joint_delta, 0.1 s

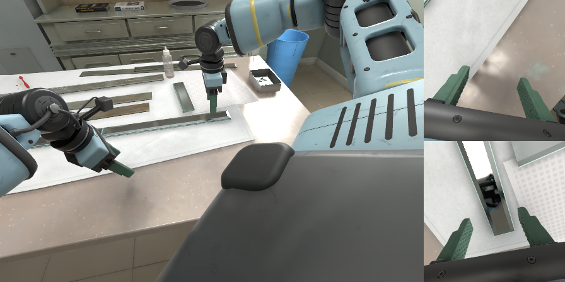R joints -10 117 21 88 112 -67 -34, 498 -530 70, 0 0 -100, 67 -74 0, 67. L joints 125 -14 -100 50 -66 67 -46, 542 -192 73, -9 -37 -93, -97 26 -1, 72. Torso joints 317. Camera 187 -67 458, 39 -58 -72, -83 -56 0

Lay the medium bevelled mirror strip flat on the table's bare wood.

R463506509491495528467500 L476503487505489455560500
